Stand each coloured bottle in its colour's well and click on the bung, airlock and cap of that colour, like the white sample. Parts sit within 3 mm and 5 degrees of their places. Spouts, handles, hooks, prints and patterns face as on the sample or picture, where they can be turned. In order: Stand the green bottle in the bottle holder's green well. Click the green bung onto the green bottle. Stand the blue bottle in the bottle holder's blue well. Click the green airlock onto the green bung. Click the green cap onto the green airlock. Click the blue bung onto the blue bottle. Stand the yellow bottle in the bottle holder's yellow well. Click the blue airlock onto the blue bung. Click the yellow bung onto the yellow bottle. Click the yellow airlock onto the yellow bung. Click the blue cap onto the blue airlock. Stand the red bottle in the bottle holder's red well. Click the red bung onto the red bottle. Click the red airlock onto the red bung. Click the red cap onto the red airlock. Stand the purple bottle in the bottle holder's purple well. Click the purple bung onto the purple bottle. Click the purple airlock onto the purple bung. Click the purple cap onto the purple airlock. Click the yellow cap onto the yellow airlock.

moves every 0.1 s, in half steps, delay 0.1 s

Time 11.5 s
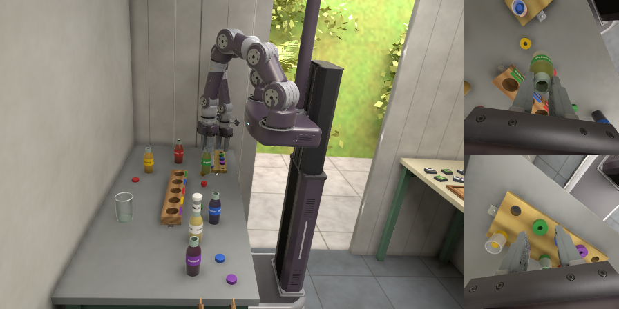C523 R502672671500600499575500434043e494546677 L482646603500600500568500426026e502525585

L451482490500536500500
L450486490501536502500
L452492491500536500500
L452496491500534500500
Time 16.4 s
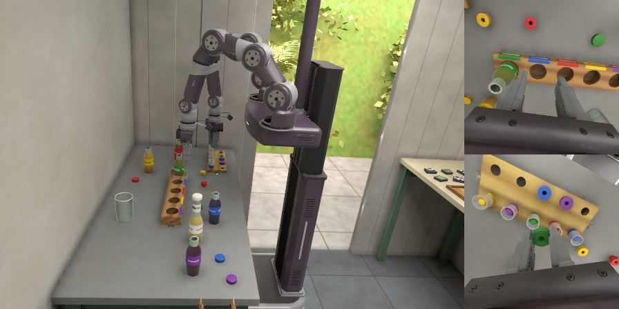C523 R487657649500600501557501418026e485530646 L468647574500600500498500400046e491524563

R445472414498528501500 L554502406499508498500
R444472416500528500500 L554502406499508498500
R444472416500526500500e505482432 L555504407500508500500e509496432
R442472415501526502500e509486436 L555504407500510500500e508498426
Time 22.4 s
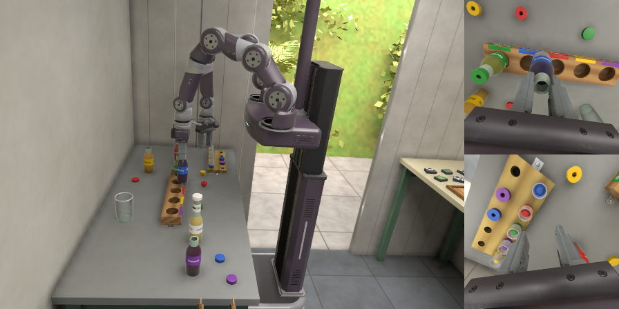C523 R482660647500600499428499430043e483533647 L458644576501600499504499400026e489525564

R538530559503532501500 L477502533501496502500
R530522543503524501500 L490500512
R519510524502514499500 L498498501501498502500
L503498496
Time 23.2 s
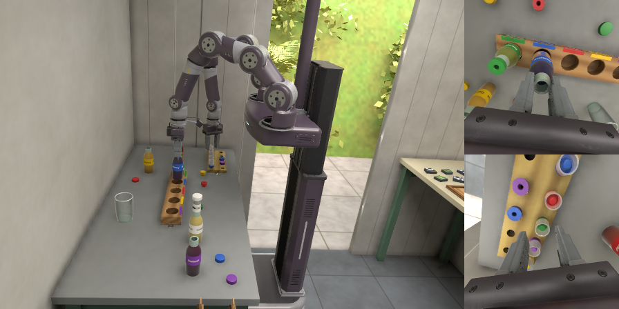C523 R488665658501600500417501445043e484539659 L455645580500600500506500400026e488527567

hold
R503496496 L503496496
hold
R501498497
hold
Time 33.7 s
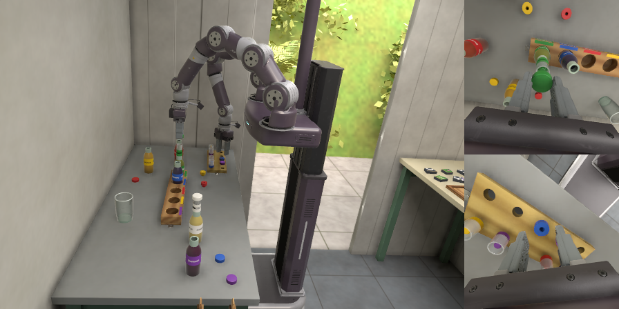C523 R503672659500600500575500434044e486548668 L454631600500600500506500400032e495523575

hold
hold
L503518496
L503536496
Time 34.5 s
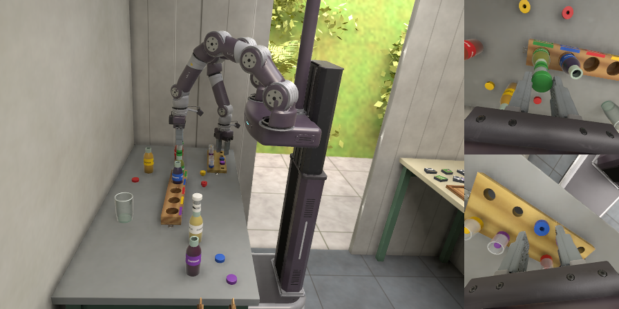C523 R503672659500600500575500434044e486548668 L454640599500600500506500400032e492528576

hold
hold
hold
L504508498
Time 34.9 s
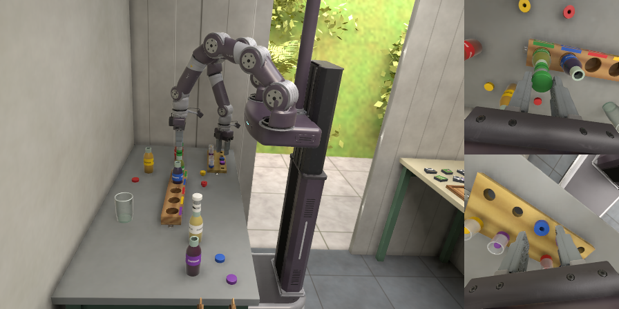C523 R503672659500600500575500434044e486548668 L454641599500600500506500400032e492529577

L504518498
L504524498
R500502500 L504532498
R497522499 L504534498
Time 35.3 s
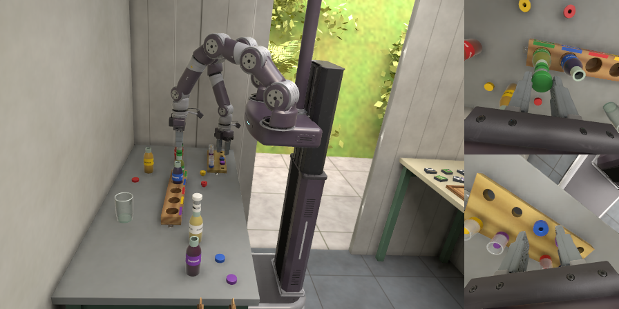C523 R503672659500600500575500434044e486548668 L454641600499600500506500400032e491530577

R497542499 L504530498
R497540499 L504514498
R497526499 L504498498
R499512498 L505494497
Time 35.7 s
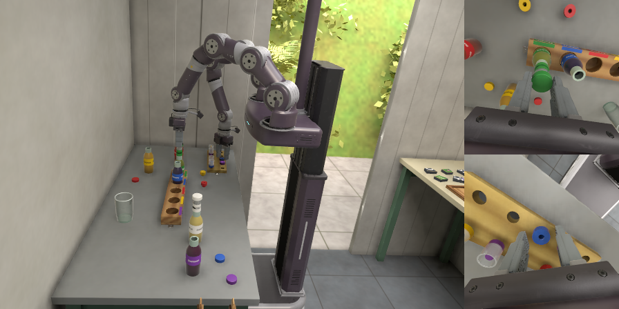C523 R502680659500600500575499434044e485556668 L454641600500600500506500400032e492529577

hold
L505494497
hold
R502498499
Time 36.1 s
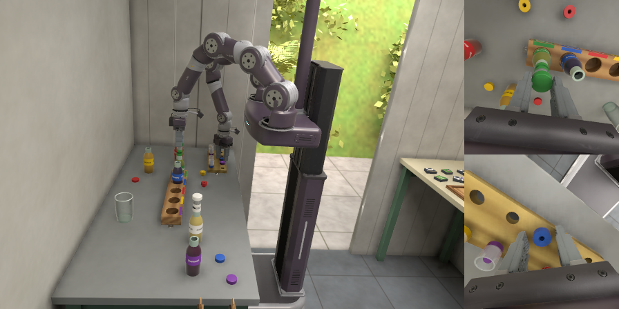C523 R503680659500600500575500434044e485557668 L454641599499600500506500400032e492529577

hold
hold
R501498497
hold
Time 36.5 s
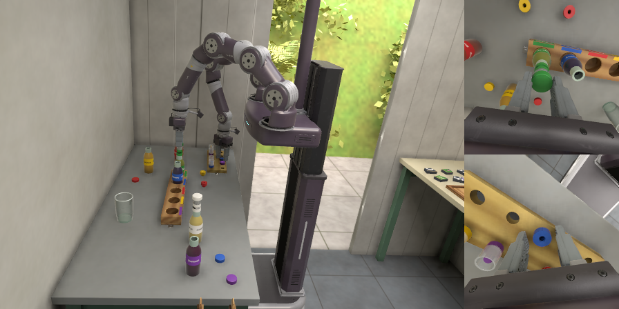C523 R502680659500600500575500434044e485557668 L454641599500600500506500400032e492529577

hold
hold
R502498499501500502460 L502496499500500500512
R502498499501500502460
R502500499500500500474 L504498498
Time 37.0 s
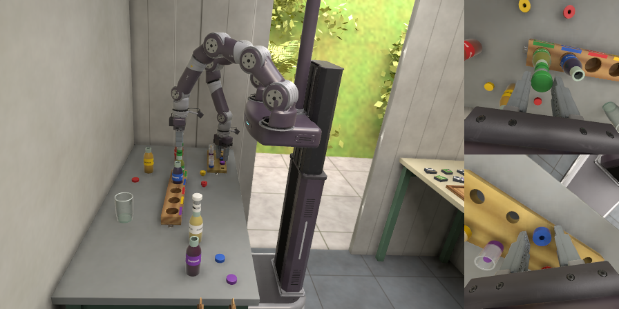C523 R502680659500600500575500434026e485557668 L454640600500600500506500400044e492529577

hold
R501484497 L503490494
R500458496 L505470488
R492436484500504500500 L515460469
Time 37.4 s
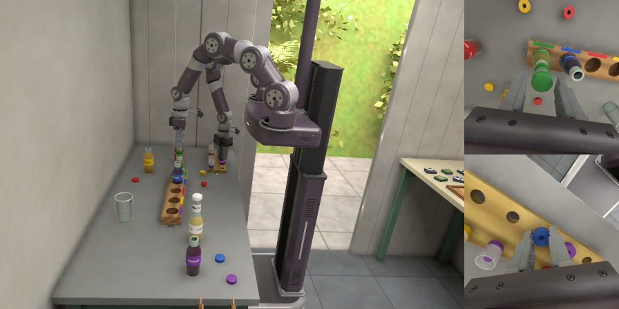C523 R502678658500600500575500434026e485553667 L454639599500600500506500400044e493526576

R481424465500510500500 L532466440
R470422443500516500500 L543478418
R459428427500520500500 L545488406
R452438419499522498500 L548494402
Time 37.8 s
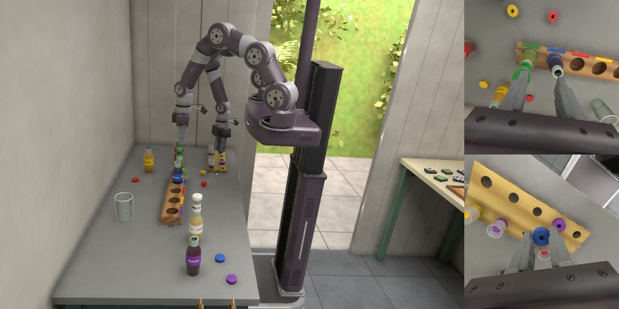C523 R497662650499600500569501427026e483535650 L461633586499600501506501400044e497517567

R450444418499522498500 L550498401
R452446417500524500500 L551498400
R451446415498524501500 L551498400
R451444415498524501500 L551498400
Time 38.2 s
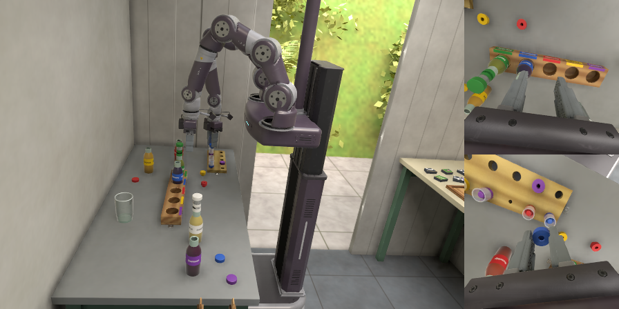C523 R486650632500600501555501417026e486522629 L471633565499600501506501400044e500511554

R450444418500524500500 L551500400
R449446416500524500500 L551500400
R451448415500524500500 L550500401499500498500
R450448413500524500500 L550498401
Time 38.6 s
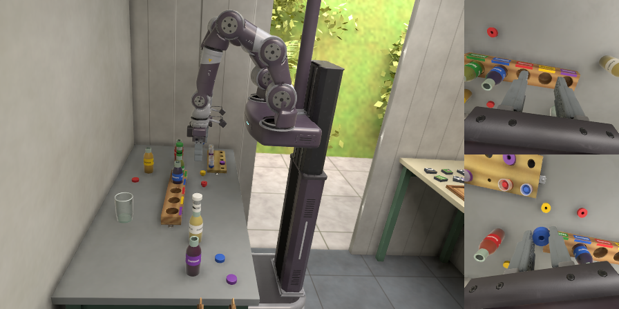C523 R476638614500600500540500408026e493514618 L482633543499600501506501400044e503508540

R450450413500524500500 L550498401
R449464412500526500500 L550500401
R446486411498526501500 L549500404
R449516416498524501500 L542500417
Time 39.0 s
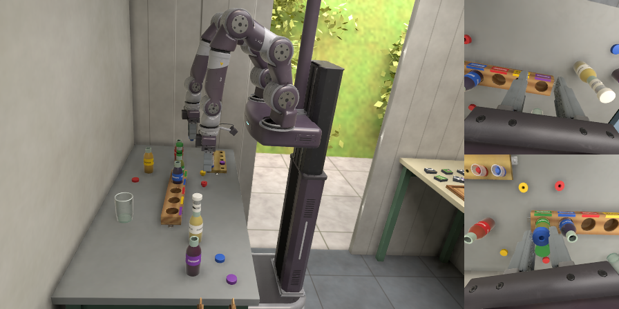C523 R465630595500600501522501402026e494514609 L492633522500600501506501400044e509507525

R457546428498520501500 L531498438
R468556444499516503500 L521498462
R478548462499512503500
R488532481
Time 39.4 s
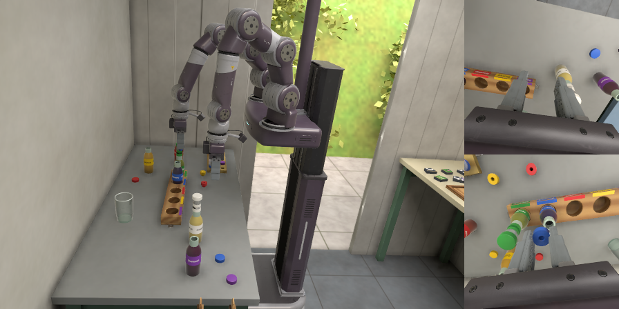C523 R456639580501600501508501400026e488526600 L497633510500600501506501400044e512507518

R497514495498502501500
hold
R501498502
hold
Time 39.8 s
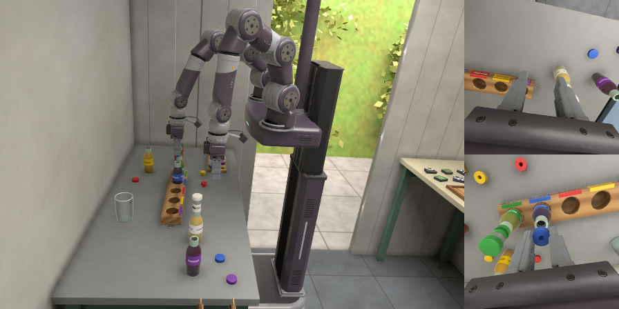C523 R455641579500600500506500400026e487528599 L498633510500600500506500400044e512507519

hold
hold
R502498504 L500498504
R503498505
hold
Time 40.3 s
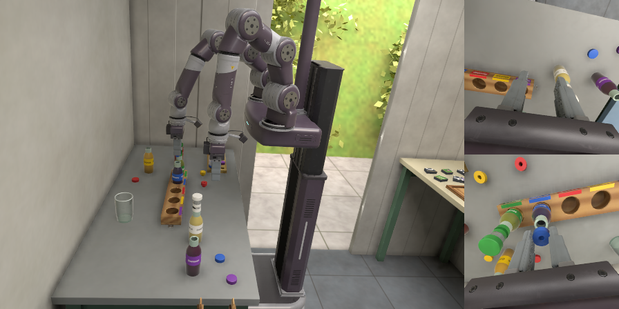C523 R455641579500600500506500400026e487528600 L497633511500600500506500400044e512507519

hold
hold
R501518502
R502538504
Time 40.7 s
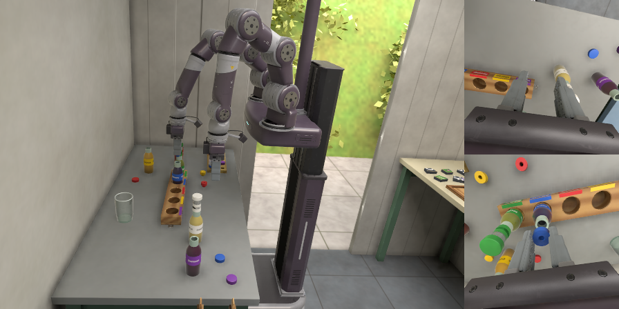C523 R455643579500600501506501400026e487529599 L497633511500600500506500400044e512507519

R504540503
R504532503
R503526501
R504526503
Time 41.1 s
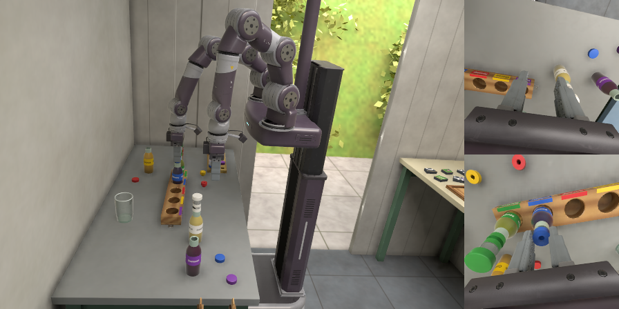C523 R455651579500600500506500400026e485535598 L497633510500600500506500400044e512507519

R502528504
R502538504
R502538504
R502534504
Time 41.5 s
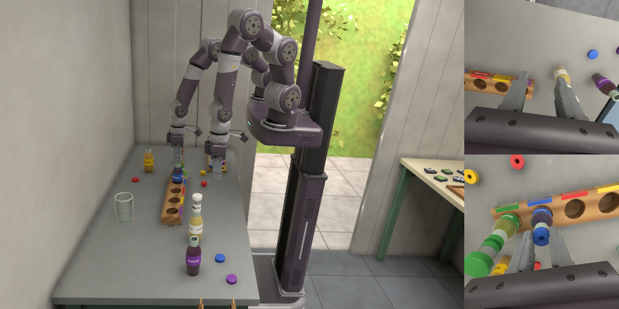C523 R455651579499600500506500400026e484536598 L498632511500600500506500400044e511507519

R502518504
R502500504
R502498504
R502496504
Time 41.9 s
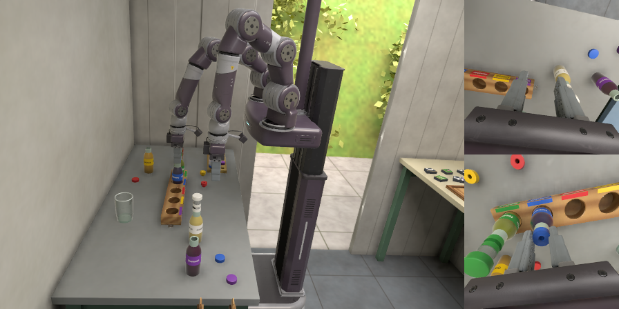C523 R454651579500600500506500400026e485535598 L497633510500600500506500400044e512507519

hold
hold
hold
hold
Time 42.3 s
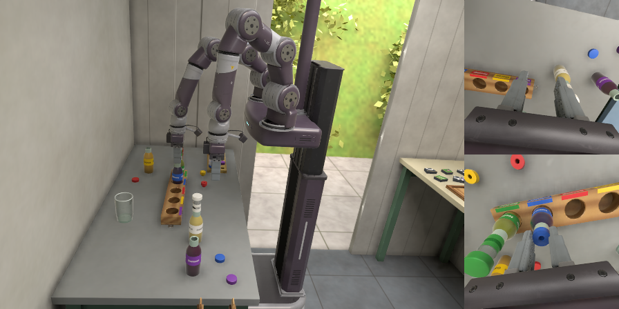C523 R455651579500600500506500400026e485535598 L497633510500600500506500400044e512507519

hold
R501496502500500500520
hold
hold
hold
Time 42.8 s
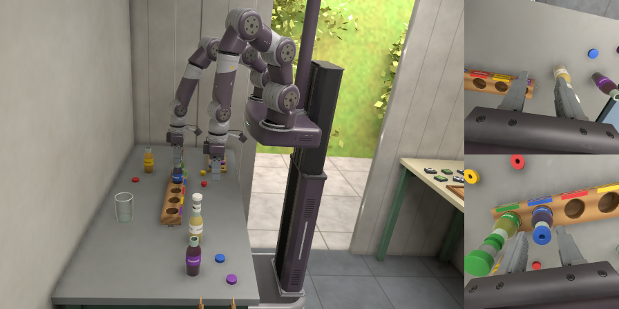C523 R455651579500600500506500400046e485534598 L497633511500600500506500400044e512507519

R502484504
R498458505
R489434513
R476420524
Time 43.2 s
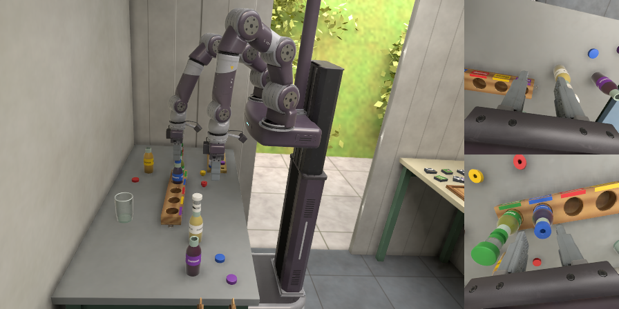C523 R453643580500600500506500400046e487528600 L497633510500600500506500400044e512507519

R461430541
R442454558
R428488570
R426518573
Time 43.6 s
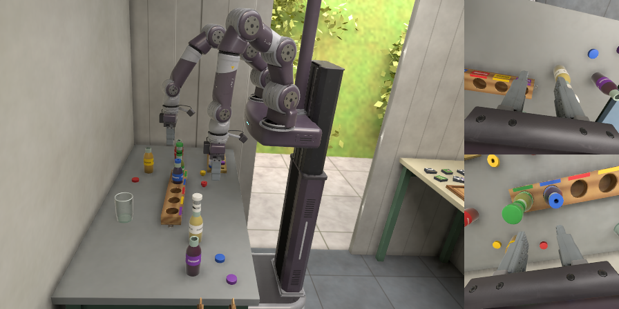C523 R442633591500600500506500400046e483524609 L497633511500600500506500400044e512507519

R426536573
R427544572
R429546571
R431546571
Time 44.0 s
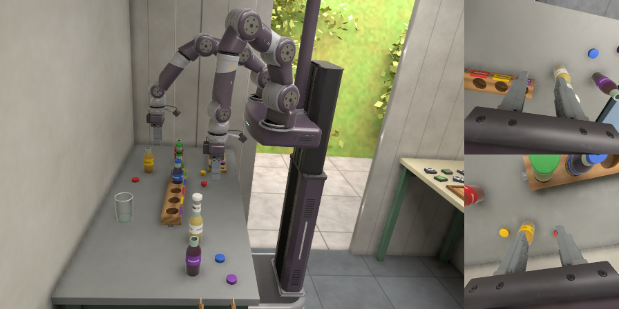C523 R425641606501600500506500400046e473537618 L497633511500600500506500400044e512507519

R440540561
R454530545
R474520527
R490508512
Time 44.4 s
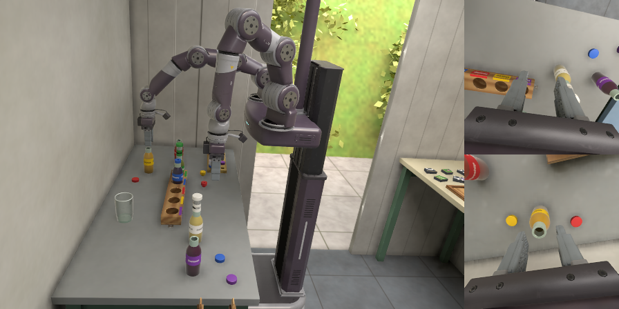C523 R415648616501600500506500400046e468548624 L497633511500600500506500400044e512507519

hold
hold
hold
R501500502
R501504502
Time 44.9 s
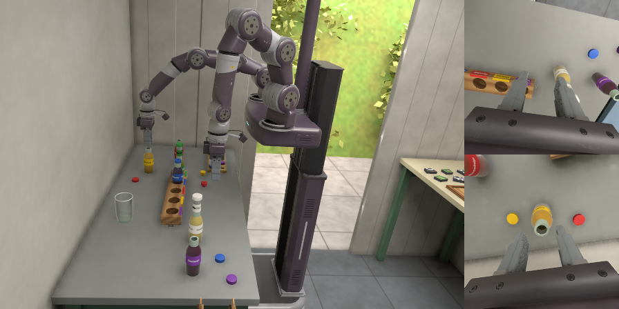C523 R415648616500600500506500400046e468548624 L497633511500600500506500400044e512507519

R503522501
R503542501
R503540501
R501528502
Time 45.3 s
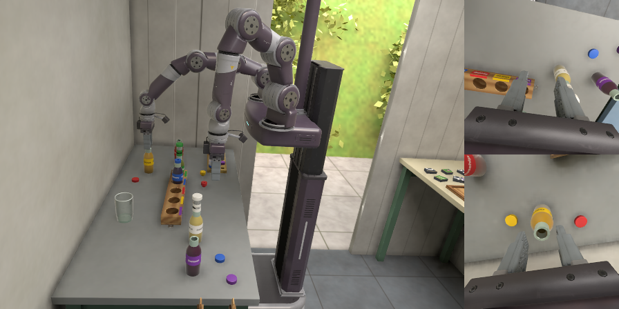C523 R415654616500600500506500400046e467554624 L497633511500600500506500400044e512507519

R503514501
hold
R503498501
hold
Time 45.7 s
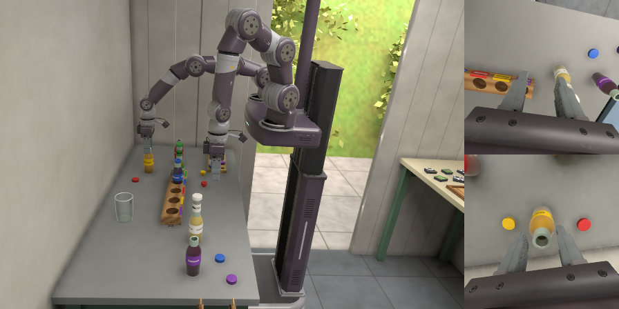C523 R414657616500600500506500400046e467556624 L497633511500600500506500400044e512507519

R501498502500500500460
R501498502500500500460
R503498501500500500469
hold
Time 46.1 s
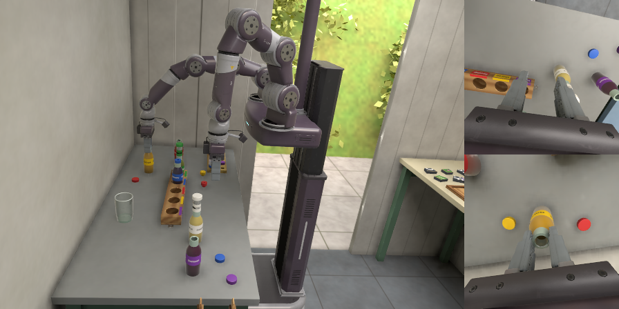C523 R414657616500600500506500400025e467556624 L497633511500600500506500400044e512507519

R504494500
R507478492
R512460480
R526456455
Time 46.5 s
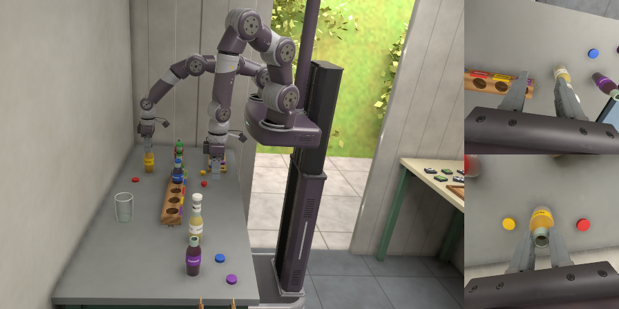C523 R415655615500600500506500400025e468552623 L497633511500600500506500400044e512507519

R540460429
R549464413
R553466408
R553468408
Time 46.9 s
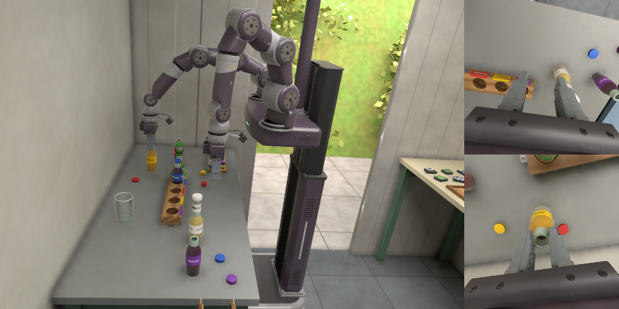C523 R424647599500600500506500400025e473542612 L497633511500600500506500400044e512507519

R553472408
R552480407
R554488406
R554494406
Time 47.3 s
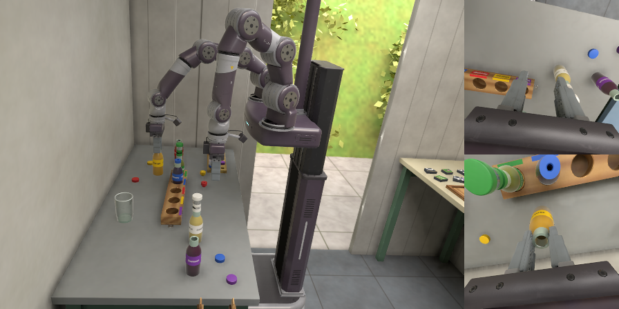C523 R435642579500600500506500400025e480538600 L497633511500600500506500400044e512507519

R554496406
R554498406
R554498406
R554500406
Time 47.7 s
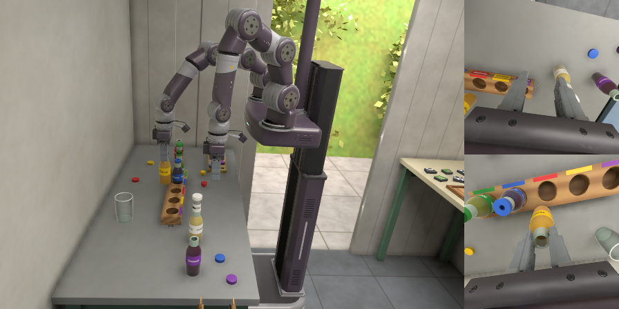C523 R447642559500600501506501400025e488539589 L497633510500600500506500400044e512507519

R551504412498500501500
R540506431
R528502454
R515498476
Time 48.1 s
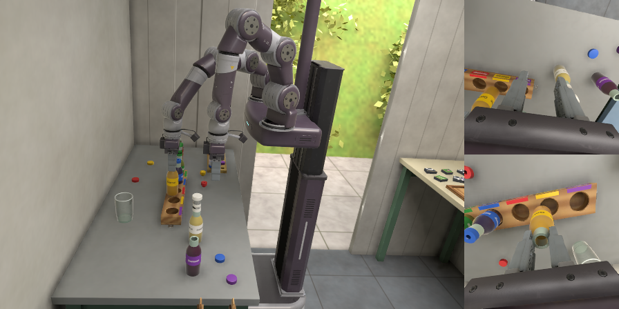C523 R456643541500600500506500400025e493544580 L497633510500600500506500400044e512507519

hold
R501498502
hold
R501500502
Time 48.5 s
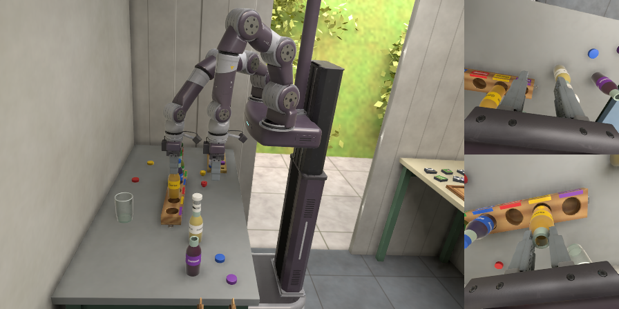C523 R457644539500600500506500400025e494544580 L497633511500600500506500400044e512507519

R503510501
R503522501
R504530503
R502530504
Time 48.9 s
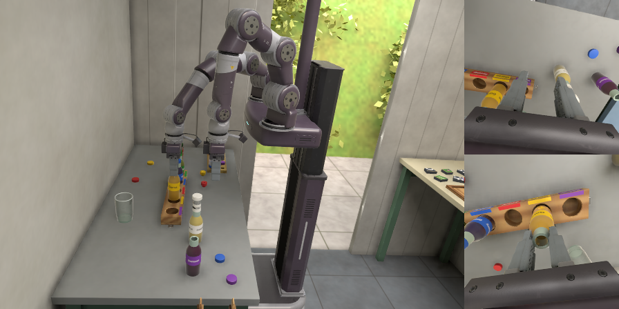C523 R457647539500600500506500400025e493548579 L497633510500600500506500400044e512507519

R502530504
R501526502
R504522503
R503514501
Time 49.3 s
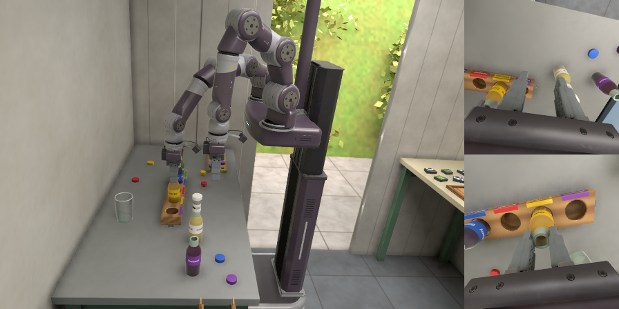C523 R457654539500600500506500400025e492553578 L497633511500600500506500400044e512507519

hold
R501500502
hold
hold
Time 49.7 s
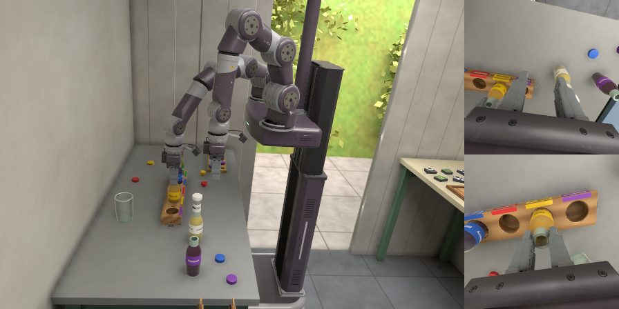C523 R457656539500600500506500400025e492554578 L497633511500600500506500400044e512507519

R501496502
hold
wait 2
R503498501500500500517
hold
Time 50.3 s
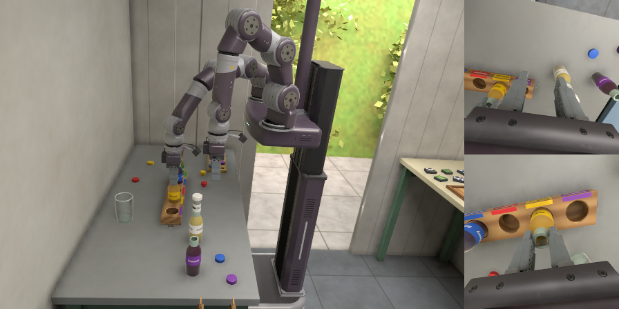C523 R457656539500600500506500400028e492554578 L497633511500600500506500400044e512507519

hold
hold
R502490504
R504470507
R506456515501496502500
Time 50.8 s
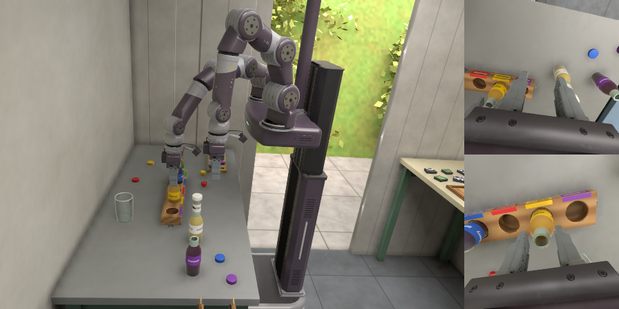C523 R457654539500600500506500400042e493551579 L497633510500600500506500400044e512507519

R513456534501490502500
R521464557500482500500
R529472580499474498500
R534478595499470498500
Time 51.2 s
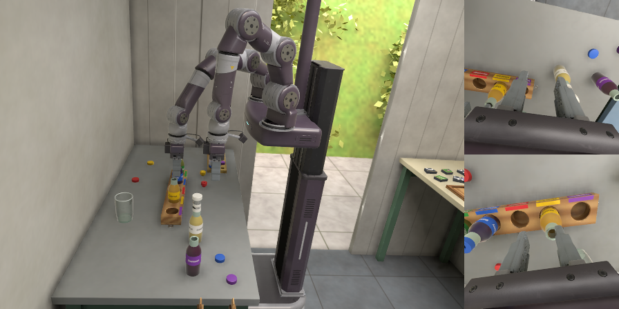C523 R460646548499600500516500401042e494537584 L497633510500600500506500400044e512507519

R537482600502468499500
R537488600502468499500
R537496600502468499500
R537506600502468499500
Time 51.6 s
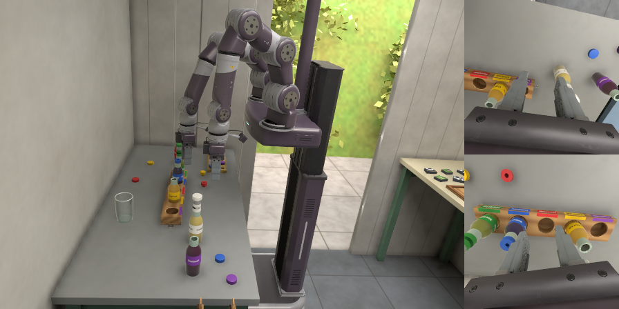C523 R468643569499600499538500408042e495526594 L497633511500600500506500400044e512507519

R537520600502468499500
R536530598502468499500
R535534597499468498500
R537536596499468498500
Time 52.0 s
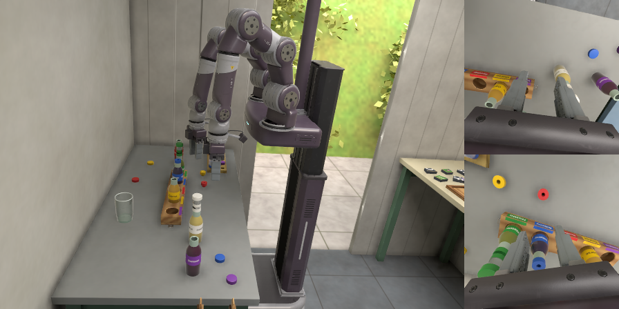C523 R475648590500600500559500419042e492526603 L497633511500600500506500400044e511507519

R537536596500470500500
R536534594500470500500
R536534594500470500500
R535534592500470500500
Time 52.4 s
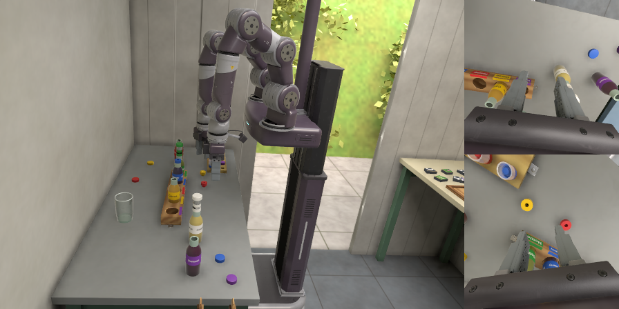C523 R482656610500600499576500435042e486531614 L497633511500600500506500400044e512507519

R533534591500470500500
R531532581500474500500
R523524560501480502500e516524560 Le499500498
R516514539503488501500
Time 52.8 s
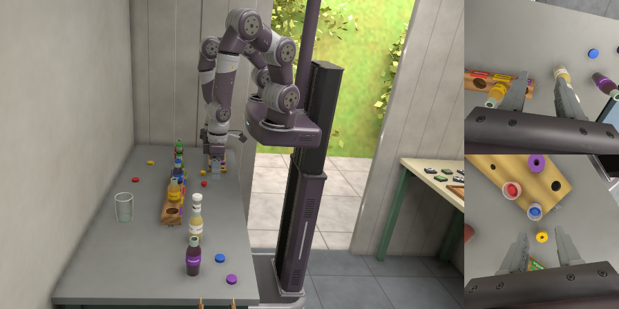C523 R489664628500600499588499452042e484538629 L497633511500600500506500400044e511507519

R509504518503494501500
hold
hold
hold
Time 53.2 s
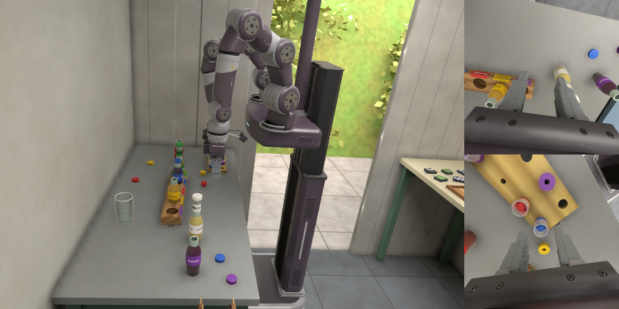C523 R490665632500600500590500456042e485539631 L497633511500600500506500400044e511507519

hold
R501528502
R500554500
R498552501
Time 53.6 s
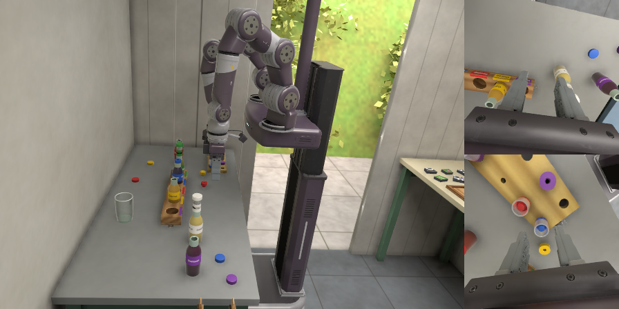C523 R490669632500600500590500456042e483545631 L497633511500600500506500400044e511507519

R501534502
R503516501
hold
hold
